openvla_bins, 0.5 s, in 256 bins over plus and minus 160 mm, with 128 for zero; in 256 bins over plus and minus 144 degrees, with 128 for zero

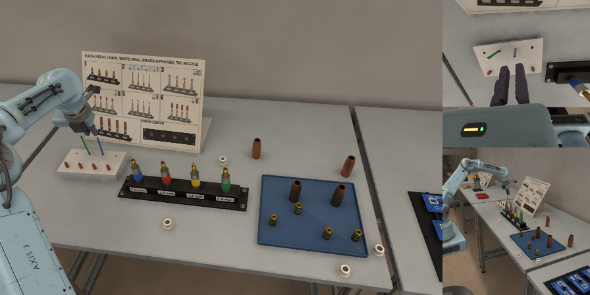R -380 -47 889, 3 50 87, 100 -1 -3, 12. Base. Camera 717, -3 -71 -70

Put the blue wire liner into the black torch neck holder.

130 135 145 126 126 130 43 128 128 128
